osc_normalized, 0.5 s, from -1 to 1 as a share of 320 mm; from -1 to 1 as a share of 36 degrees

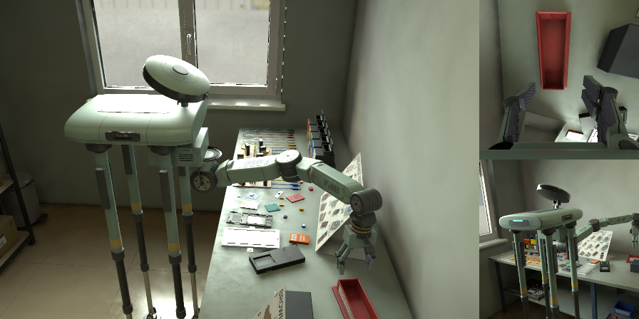R 755 -391 941, 0 0 -100, -98 -18 0, 82. Base. Camera 453 -1364 1809, -6 89 -46, 100 7 0

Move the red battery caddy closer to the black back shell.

[0.065, -0.097, -0.193, 0.001, 0.004, -0.014, -0.52, 0.000, 0.000, 0.000]
